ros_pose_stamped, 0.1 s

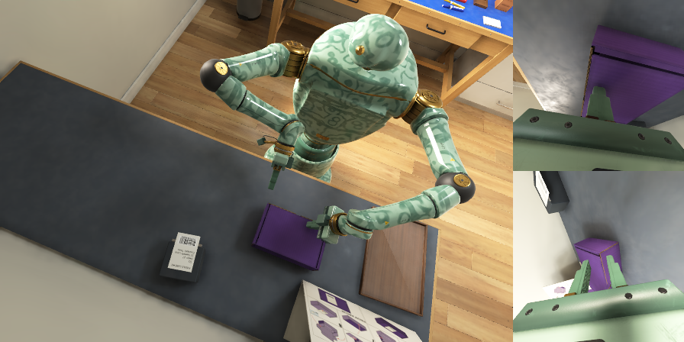R 505 -137 921, 77 7 -63, -63 -1 -78, 30. L 582 42 892, 1 -42 -91, 100 1 0, 0. Base. Camera 848 -160 1780, -39 -5 -92, -36 93 10
right_pose: {position: {x: 0.5052, y: -0.1367, z: 0.9207}, orientation: {x: -0.652, y: 0.624, z: -0.285, w: 0.323}}
right_gripper: {position: 0.0302}
left_pose: {position: {x: 0.5824, y: 0.0421, z: 0.8922}, orientation: {x: 0.686, y: 0.695, z: -0.151, w: 0.154}}
left_gripper: {position: 0.0000}
base: {forward: 0.0000, left: 0.0000, turn_left: 0.000}

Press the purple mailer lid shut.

right_pose: {position: {x: 0.5565, y: -0.1867, z: 0.9214}, orientation: {x: -0.652, y: 0.602, z: -0.300, w: 0.349}}
left_pose: {position: {x: 0.5823, y: 0.0414, z: 0.8846}, orientation: {x: 0.686, y: 0.695, z: -0.151, w: 0.154}}
left_gripper: {position: 0.0003}
